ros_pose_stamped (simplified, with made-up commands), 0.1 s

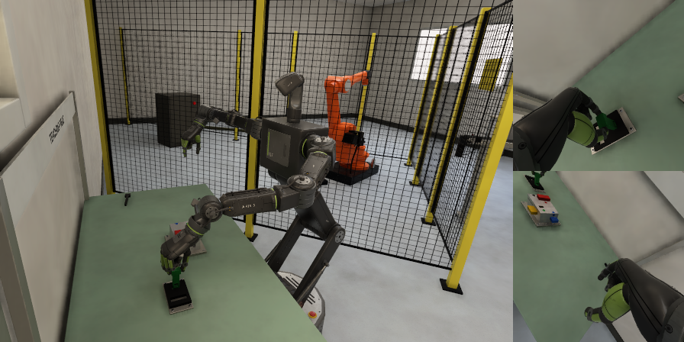R 365 -358 233, 0 -1 -100, 97 26 0, 40, tips 15 9 124, 15 84 125, 6 43 74, -10 40 66, -21 39 60. L 692 281 79, 0 0 -100, -99 17 0, 12, tips 15 -26 124, 16 -63 125, 6 -44 73, -10 -40 65, -21 -40 58. Base. Camera 952 1038 680, -55 -77 -33, -82 56 5
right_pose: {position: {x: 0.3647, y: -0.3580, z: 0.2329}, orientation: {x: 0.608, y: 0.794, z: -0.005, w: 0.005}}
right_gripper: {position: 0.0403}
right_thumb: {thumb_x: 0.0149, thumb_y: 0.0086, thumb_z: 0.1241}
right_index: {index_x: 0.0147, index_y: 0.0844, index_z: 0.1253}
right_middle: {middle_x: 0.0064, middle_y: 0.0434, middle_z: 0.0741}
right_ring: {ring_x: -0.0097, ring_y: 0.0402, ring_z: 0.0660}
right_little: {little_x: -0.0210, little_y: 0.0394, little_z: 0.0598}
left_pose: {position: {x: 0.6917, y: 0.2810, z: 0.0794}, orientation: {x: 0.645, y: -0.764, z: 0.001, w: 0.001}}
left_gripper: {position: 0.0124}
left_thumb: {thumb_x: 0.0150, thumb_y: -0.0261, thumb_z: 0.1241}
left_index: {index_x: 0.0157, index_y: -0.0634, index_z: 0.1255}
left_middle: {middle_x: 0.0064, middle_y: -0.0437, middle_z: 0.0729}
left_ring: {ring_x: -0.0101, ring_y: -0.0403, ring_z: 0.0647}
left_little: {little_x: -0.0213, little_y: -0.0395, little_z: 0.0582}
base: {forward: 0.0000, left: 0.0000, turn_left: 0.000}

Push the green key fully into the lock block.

right_gripper: {position: 0.0402}
right_thumb: {thumb_x: 0.0149, thumb_y: 0.0089, thumb_z: 0.1240}
right_index: {index_x: 0.0147, index_y: 0.0843, index_z: 0.1253}
right_middle: {middle_x: 0.0065, middle_y: 0.0434, middle_z: 0.0742}
right_ring: {ring_x: -0.0098, ring_y: 0.0402, ring_z: 0.0653}
right_little: {little_x: -0.0216, little_y: 0.0394, little_z: 0.0591}
left_pose: {position: {x: 0.6917, y: 0.2811, z: 0.0794}, orientation: {x: 0.645, y: -0.764, z: 0.000, w: 0.001}}
left_gripper: {position: 0.0000}
left_thumb: {thumb_x: 0.0199, thumb_y: -0.0640, thumb_z: 0.1074}
left_index: {index_x: 0.0230, index_y: -0.0271, index_z: 0.1058}
left_middle: {middle_x: 0.0064, middle_y: -0.0437, middle_z: 0.0699}
left_ring: {ring_x: -0.0101, ring_y: -0.0402, ring_z: 0.0617}
left_little: {little_x: -0.0211, little_y: -0.0395, little_z: 0.0562}
base: {forward: -0.0001, left: -0.0001, turn_left: 0.000}
